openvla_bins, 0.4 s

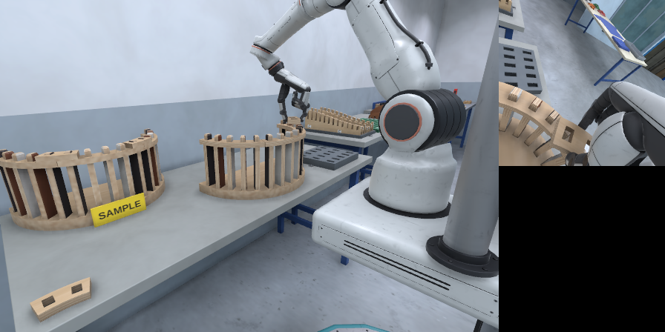R 185 -201 1066, 0 95 30, 100 0 0, 28, tips 21 32 177, 22 98 178, 9 64 89, -14 61 80, -31 59 72. Base. Camera 402, -2 -95 -31

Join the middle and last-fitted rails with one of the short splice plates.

149 122 153 129 172 142 24 128 128 128 128 128 128 128 128 128 128 128 128 128 128 128 128 128 128
